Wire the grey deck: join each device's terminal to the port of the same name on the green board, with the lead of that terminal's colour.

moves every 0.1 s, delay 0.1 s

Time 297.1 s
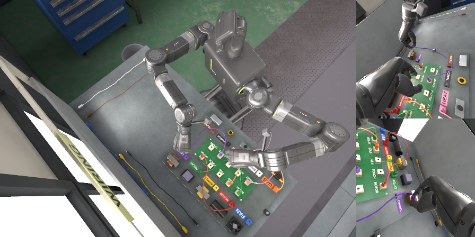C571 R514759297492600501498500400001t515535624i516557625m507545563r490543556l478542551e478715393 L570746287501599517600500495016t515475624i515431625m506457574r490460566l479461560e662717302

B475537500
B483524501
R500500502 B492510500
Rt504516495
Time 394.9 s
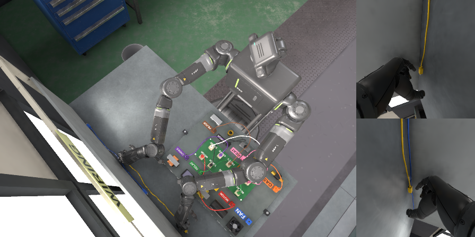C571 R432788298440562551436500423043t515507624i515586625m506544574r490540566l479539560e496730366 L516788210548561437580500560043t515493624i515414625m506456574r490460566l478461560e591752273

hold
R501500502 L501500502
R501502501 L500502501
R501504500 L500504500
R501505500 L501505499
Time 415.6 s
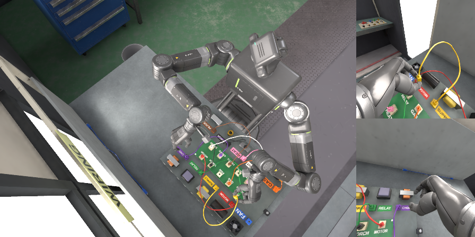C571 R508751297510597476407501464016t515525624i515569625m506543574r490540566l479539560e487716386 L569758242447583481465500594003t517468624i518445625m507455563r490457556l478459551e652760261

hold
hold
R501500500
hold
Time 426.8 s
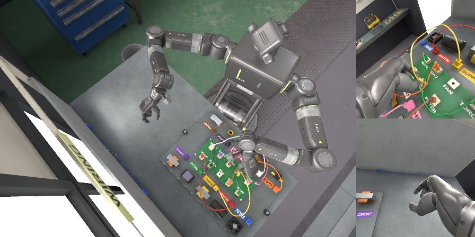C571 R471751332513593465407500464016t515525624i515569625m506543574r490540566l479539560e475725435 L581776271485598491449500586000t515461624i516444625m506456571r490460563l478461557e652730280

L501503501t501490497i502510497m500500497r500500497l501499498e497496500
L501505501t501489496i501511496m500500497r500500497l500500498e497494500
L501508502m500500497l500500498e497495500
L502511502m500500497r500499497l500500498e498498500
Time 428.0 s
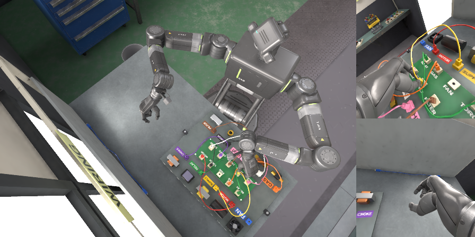C571 R471751332514593465407500464016t515525624i515569625m506543574r490540566l479539560e475725435 L581777271484598489449501586000t516461623i517446624m506455562r490458556l478459551e653725281

Rt500496500i500503500 Lt501490497
Rt500490500i500509500 L501510502t500502500i500496501m500500502r500501502l500500501
Rt500485500i500514500 L501506502t499526503i498473504m500501506r500501504l501503503e496496500
Rt500483500i500517500 L501503501t499542501i497457502m500503508r501503507l501502505e497492500
Rt500482500i500517500 L501500500t499540500i498453501m500501508r500502508e496491501
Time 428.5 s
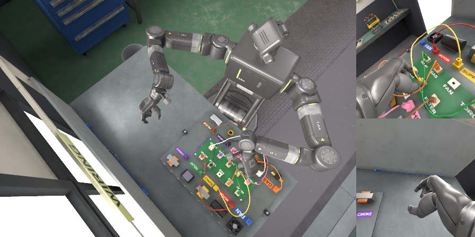C571 R471751332514593465407500464033t515514624i515580625m506544574r490540566l479539560e475725435 L581777271485598491449500586012t515473626i516437626m506456566r490458559l478460553e652724281

Rt500484500i500516500 Li500474497l500500503
Rt500489500 L502495501t500509498i501493498m500499504r500499503
L502495502i501501500r500500501l500500502
R500500499 L503487502r500500501e501488501
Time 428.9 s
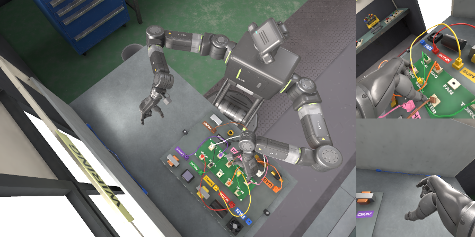C571 R471751332513593465407500464060t515496624i515599625m506544575r490540566l479539560e475725436 L581777271485598491449500586061t514505624i515401625m506456573r490460565l478461557e652721281

R499499493504497502500 L511473506501501499500l501500502e507470505
R499499486508492504500 L520460509501503498500e515455510
R498498475513486507500 L519454502503508494500e518456513
R496498467517482510500 L513458490506514489500e511469511
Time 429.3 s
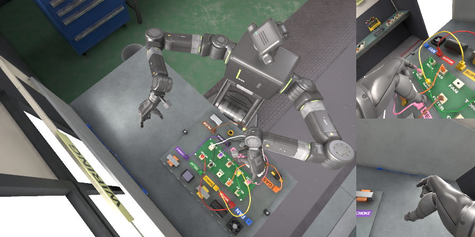C571 R470751328513596473410500457061t515495624i515599625m506544575r490540566l479539560e475724431 L586764273487599493452500587061t515505624i515402626m506456574r490460566l479461559e657710283

R496500461519479513500 L503469479508519485500
R496500461518479515500 L497478472507521483500
R496500463517479516500 L494488470505522481500
R496500464515480517500 L493493470504523480500
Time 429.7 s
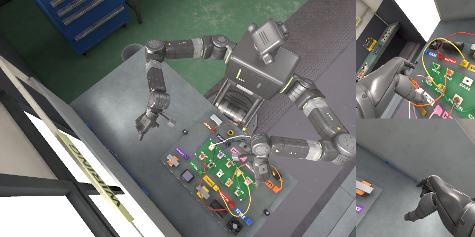C571 R467751313499600502426500433061t515495624i515599625m506544575r490540566l479539560e476720411 L588752264508600503476499597061t515505624i515402626m506456574r490460566l479461559e659700287

R497500467513481516500 L493498472502522481500
R498500472510483515500 L493500475501520483500
R499500482506489511500 L495501484500514489500
R500500491503494507500 L497500492499508494500
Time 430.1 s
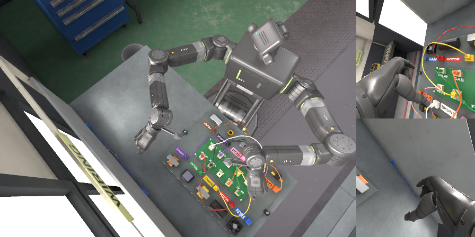C571 R464751301475596516445500416061t515495624i515599625m506544575r490540566l479539560e481716394 L585751253534594500505498600061t515505624i515402626m506456574r490460566l479461559e652699286

R500500498501497503500 L500499498
R501500500
R501500501 L501500501500500500500
hold
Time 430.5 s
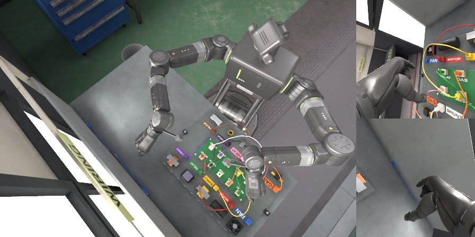C571 R464751299471594517449500414061t515495624i515599625m506544575r490540566l479539560e483716391 L585751251536593498509499600061t515505624i515402626m506456574r490460566l479461559e650699286

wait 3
R501500502
hold
R500500502
hold
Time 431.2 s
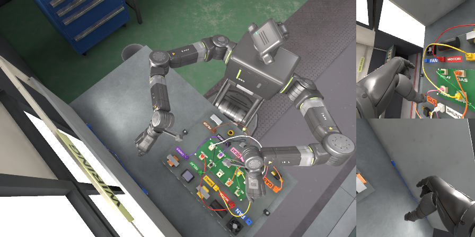C571 R464751299471594517449500414061t515495624i515599625m506544575r490540566l479539560e483716392 L585751251537593498509499600061t515505624i515402626m506456574r490460566l479461559e650699286

R501500502
hold
B502499496
B506494485
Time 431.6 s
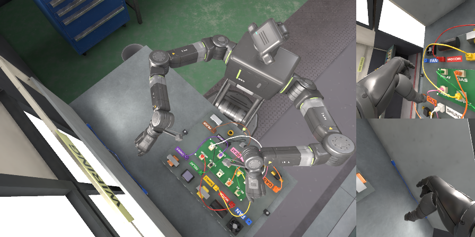C571 R464751299471594517449500414061t515495624i515599625m506544575r490540566l479539560e482716392 L585751251537593498509499600061t515505624i515402626m506456574r490460566l479461559e650699286

B512487469
B518479453
B523474440
B527470431
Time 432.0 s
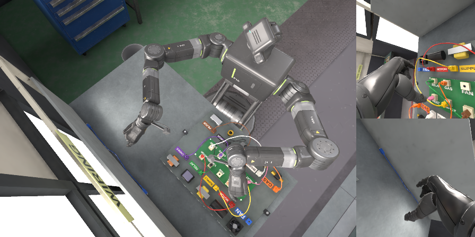C571 R447751313473594520440500420061t515495624i515599625m506544575r490540566l479539560e476716400 L562751253536593495519498598061t515505624i515402626m506456574r490460566l479461559e634699283

B528468428
B527468429
B525471433
B522475441
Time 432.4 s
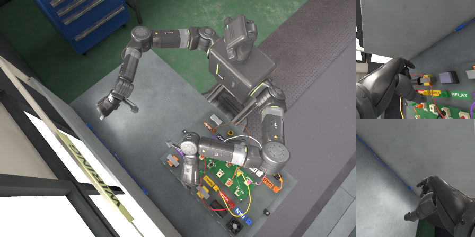C571 R414751347478594525425500434061t515495624i515599625m506544575r490540566l479539560e461716426 L514751264535593487538498592061t515505624i515402626m506456574r490460566l479461559e593699279

B517480453
B511487470
B505495486
hold
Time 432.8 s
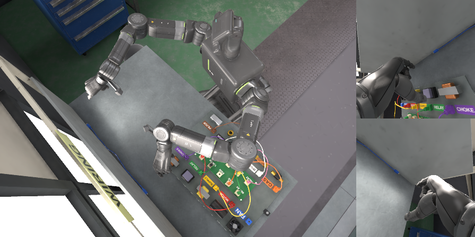C571 R399751370481594527418500443061t515495624i515599625m506544575r490540566l479539560e454716446 L489751276533593483549499587061t515505624i515402626m506456574r490460566l479461559e564699281

hold
hold
hold
hold
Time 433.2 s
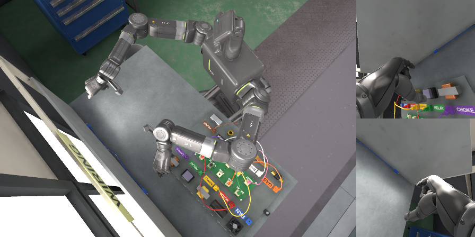C571 R400750369480594528418500443061t515495624i515599625m506544575r490540566l479539560e454716446 L490751275532593483549499587061t515505624i515402626m506456574r490460566l479461559e562699281

hold
hold
hold
R500500500501499501500 L499499500499502499500
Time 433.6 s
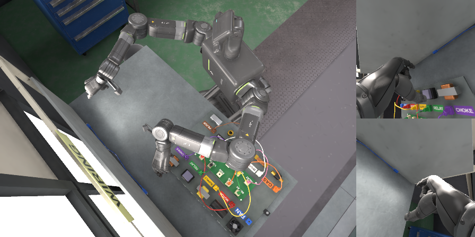C571 R399751370481594528418500443061t515495624i515599625m506544575r490540566l479539560e454716446 L489751276533593483549498587061t515505624i515402626m506456574r490460566l479461559e562699282

R497501497503497502500 L496500498498504497500
R493502490506492505500 L491501492496509493500
R490502484509488508500 L487502487493514490500
R488505479512485511500 L484505483491518489500
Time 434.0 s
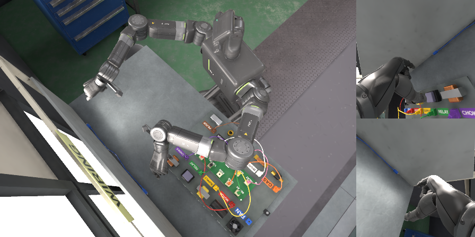C571 R397751367474591532422500437061t515495624i515599625m506544575r490540566l479539560e454716444 L487751273537590476557498582061t515505624i515402626m506456574r490460566l479461559e560699282

R486509478513484513500 L483509481489520488500
R486515478512484514500 L482515480487521488500
R486521479511484515500 L483520481486521490500e488510502
R485530479510483515500 L485530481486521491500
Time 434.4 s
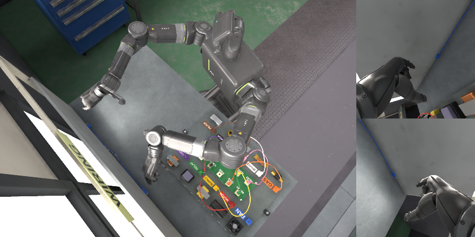C571 R390756357451578539438500422061t515495624i515599625m506544575r490540566l479539560e454718435 L479756263541577452577499564061t515505624i515402626m506456574r490460566l479461559e555701284

R486538480508484515500 L487537482486520493500
R489549485506488511500 L491549486489515494500
R493552490503492508500e502528483 L495552491492510497500
R497545497501496504500 L498545496496505499500
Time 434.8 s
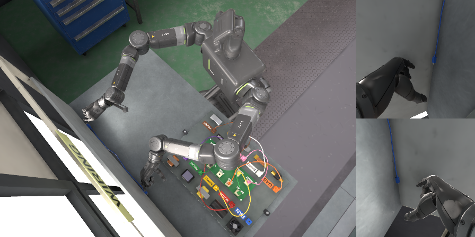C571 R384772349432563536454501411061t515495624i515599625m506544575r490540566l479539560e455726429 L474772255534563430590499543061t515505624i515402626m506456574r490460566l479461559e552708283

R500535500 L501535500e495528497
R501521502 L501520501e497522498
R502512502 L502512502
R501503502
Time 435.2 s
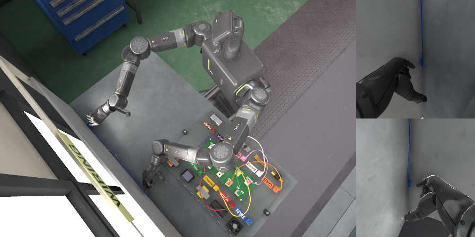C571 R383785349429562534456500410061t515495624i515599625m506544575r490540566l479539560e455734427 L474785254532561428591500541061t515505624i515402626m506456574r490460566l479461559e550719282

hold
L500499501
hold
hold
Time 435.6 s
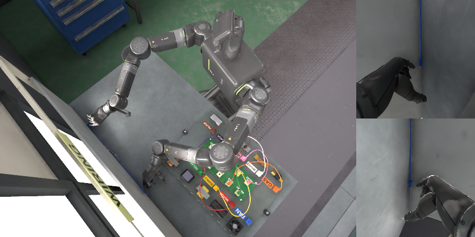C571 R383786349429562534456500410061t515495624i515599625m506544575r490540566l479539560e455734426 L474786254532562428591500541061t515505624i515402626m506456574r490460566l479461559e550719282

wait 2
R500499503 L501498502
hold
R501499502
L500499502
hold
R500501501 L499501501
